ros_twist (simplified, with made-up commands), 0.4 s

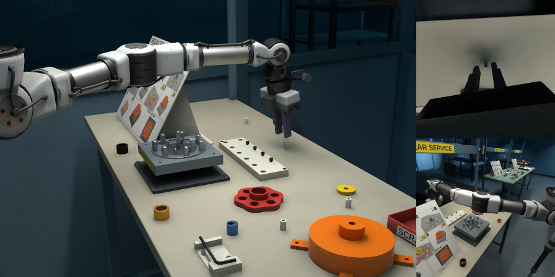R 949 165 50, 14 3 -99, 16 -99 0, 26. Base. Camera 266 -966 490, 36 87 -33, 92 -39 -3

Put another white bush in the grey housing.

twist: {linear: {x: 0.000, y: -0.001, z: -0.059}, angular: {x: 0.00, y: 0.00, z: 0.00}}
gripper: {position: 0.026}
cmd_vel: {linear: {x: 0.000, y: 0.000}, angular: {z: 0.000}}
